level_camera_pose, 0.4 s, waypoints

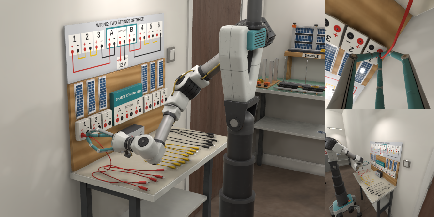R -310 664 1906, -86 3 51, -51 0 -86, 3, tips 0 -7 199, 8 6 199, -6 4 199. Base. Camera 1631, 0 27 96, 100 0 0
R422666726414503551449500414003t500500500i500500500m500500500 B500500500

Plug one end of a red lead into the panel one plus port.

R426665725415510551449500414009t500498500i504502499m497502499
